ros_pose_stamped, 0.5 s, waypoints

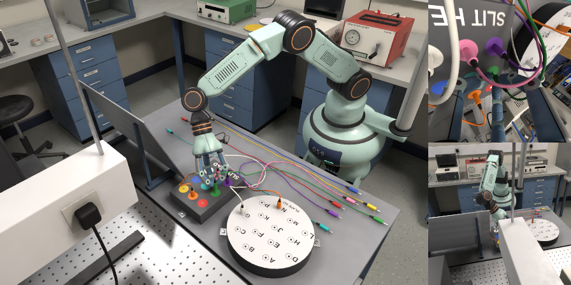R 597 -81 82, 27 55 -79, 36 71 61, 14, tips 0 -23 147, 11 0 143, -11 0 143. Base. Camera 1043 399 766, -53 -57 -63, -70 71 -4
pose: {position: {x: 0.5971, y: -0.0809, z: 0.0825}, orientation: {x: 0.220, y: 0.921, z: 0.314, w: 0.071}}
gripper: {position: 0.0138}
thumb: {thumb_x: 0.0000, thumb_y: -0.0232, thumb_z: 0.1467}
index: {index_x: 0.0107, index_y: 0.0002, index_z: 0.1433}
middle: {middle_x: -0.0108, middle_y: 0.0001, middle_z: 0.1426}
base: {forward: 0.0000, left: 0.0000, turn_left: 0.000}

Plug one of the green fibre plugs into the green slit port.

pose: {position: {x: 0.6000, y: -0.0796, z: 0.0753}, orientation: {x: 0.220, y: 0.921, z: 0.314, w: 0.071}}
gripper: {position: 0.0000}
index: {index_x: -0.0043, index_y: -0.0011, index_z: 0.1356}
middle: {middle_x: 0.0042, middle_y: -0.0019, middle_z: 0.1350}
base: {forward: 0.0001, left: 0.0000, turn_left: 0.000}
